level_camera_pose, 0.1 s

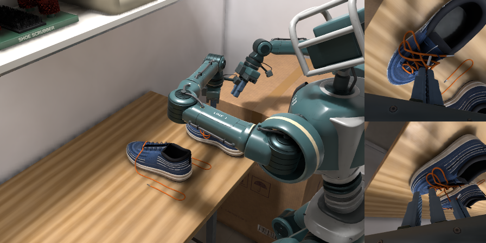R 196 747 1258, -49 84 -25, 29 -11 -95, 14. L 98 766 1152, -1 100 0, -16 0 -99, 2. Base. Camera 919, -2 57 82, 100 3 0
R549687564451584475529489405014 L525691538499600500484500401002 B500500500

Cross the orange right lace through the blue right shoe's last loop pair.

R550687565452580464548489413014 L526694539499600500485500401000
